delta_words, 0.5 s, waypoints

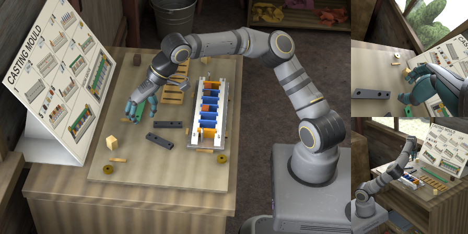R -96 1018 1077, 1 100 0, -92 1 -40, 34, tips 13 16 104, 20 62 105, 6 63 105. Base. Camera 1112, -1 69 73, 100 1 0

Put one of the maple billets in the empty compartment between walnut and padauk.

R left 85 down 18 near 38 ccw 17 open 1t500500500i500499500m500500500 B500500500
